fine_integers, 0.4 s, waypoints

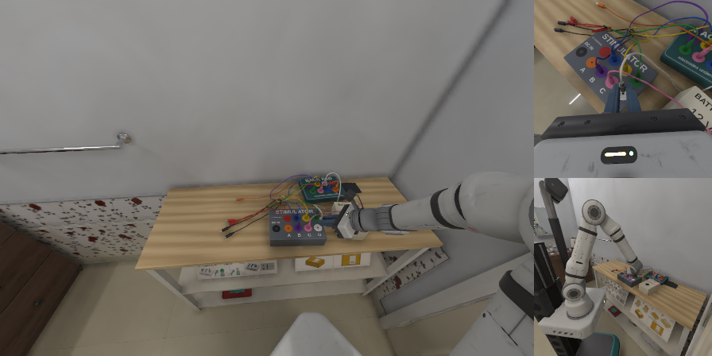R 381 330 108, -9 70 -71, 99 12 0, 11. Base. Head 46 43. Camera -19 210 663, 51 53 -68, 72 -69 0
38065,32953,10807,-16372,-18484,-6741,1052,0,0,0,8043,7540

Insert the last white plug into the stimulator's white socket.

37837,32875,8677,-16368,-18491,-6741,14,0,0,0,8038,7540
